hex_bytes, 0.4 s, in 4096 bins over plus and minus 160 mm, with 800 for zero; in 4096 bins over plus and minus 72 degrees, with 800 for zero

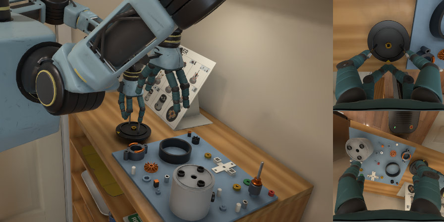R 20 307 713, 0 100 0, -76 0 65, 112, tips 19 -66 131, 19 66 131, -19 66 131, -19 -66 131. L -78 482 934, 0 100 -1, 52 0 -85, 71, tips 18 43 131, 19 -44 131, -19 -5 131, -19 5 131. Base. Camera 577, 5 44 90, 99 -10 0

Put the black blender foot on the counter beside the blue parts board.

8008008008008008000008008008008008008008008008008008008007FD7FB8908008008007F5800800800800800800800800800800800800800800800
